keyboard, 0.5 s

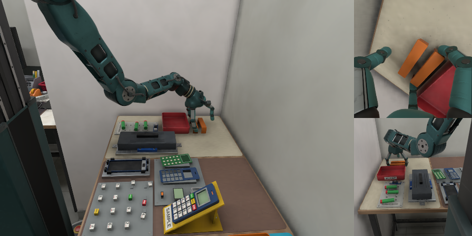R 139 469 872, 32 95 3, -94 32 -10, 109, tips 0 -59 154, 56 32 153, -56 32 153. Base. Camera 496, 3 46 89, 100 -5 0

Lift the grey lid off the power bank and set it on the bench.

> z39 thumb 0 -17 -2 index 13 8 -2 middle -13 8 -2
